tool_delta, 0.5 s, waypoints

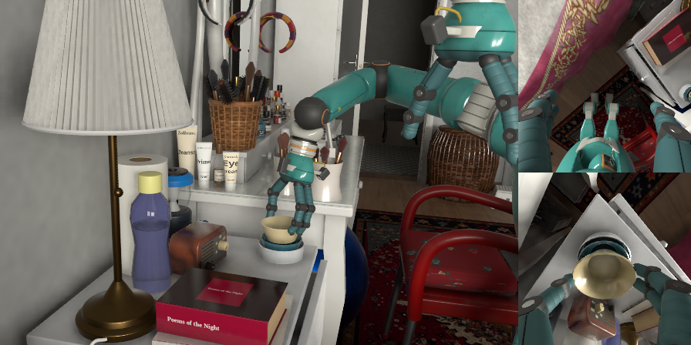R 64 355 1002, -21 97 -13, 53 0 -85, 79, tips 0 -50 146, 12 46 147, -12 48 147. L 236 92 566, 0 100 0, -53 0 85, 126, tips 0 75 145, 12 -74 147, -12 -74 147. Camera 1094, 1 24 97, 100 -3 0

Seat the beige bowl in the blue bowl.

R503499510501499501486t500510500i500493500m500493500 L500500500
